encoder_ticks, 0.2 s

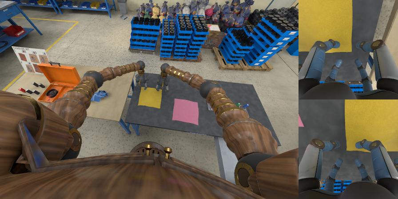R joints 12 63 -92 54 68 -72 2, 783 -28 858, 1 0 -100, 71 70 0, 74, tips 0 -49 180, 44 0 181, 2 45 181, -44 2 180. L joints 29 64 -98 63 68 -72 -6, 784 192 859, 1 1 -100, -70 71 0, 75, tips 0 47 181, 49 -1 183, -1 -47 182, -48 1 182. Torso joints 514. Base. Camera 107 11 1742, 50 7 -86, 15 -99 0
2181,2761,996,2660,2819,1229,2068,74,0,-49,180,44,0,181,2,45,181,-44,2,180,2381,2771,938,2761,2823,1232,1975,75,0,47,181,49,-1,183,-1,-47,182,-48,1,182,514,0,0,2048

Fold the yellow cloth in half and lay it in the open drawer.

2195,2758,989,2689,2808,1221,2086,92,0,-56,178,57,0,179,1,57,179,-57,1,179,2397,2769,932,2787,2813,1229,1988,94,0,57,178,57,-1,179,-1,-57,179,-56,0,179,514,0,0,2048
